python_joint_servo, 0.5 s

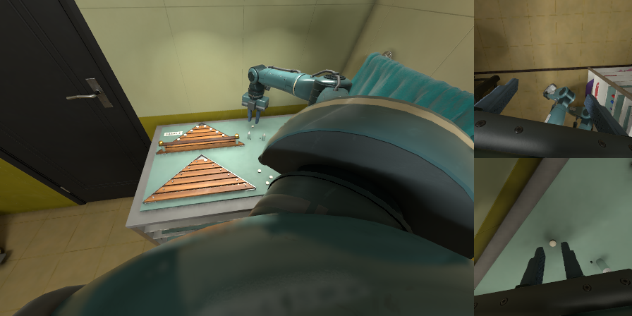R joints 58 74 -63 60 85 -82 -115, 425 -617 52, 0 0 -100, -98 -17 0, 28. L joints 98 97 -78 121 -81 107 -123, 302 435 237, 1 0 -100, 52 -85 0, 110. Torso joints 265. Base. Head -51 48. Camera 79 -61 503, 42 -52 -75, -78 -63 0
right.servo_j([1.008, 1.285, -1.101, 1.052, 1.477, -1.429, -2.009])
right.gripper.move(0.028)
left.servo_j([1.707, 1.686, -1.366, 2.105, -1.413, 1.863, -2.154])
left.gripper.move(0.110)
torso.move(0.265)
base.move(0.000, 0.000, 0.000)
head.move(-0.891, 0.842)

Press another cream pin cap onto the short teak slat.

right.servo_j([0.956, 1.256, -1.108, 1.016, 1.486, -1.366, -2.022])
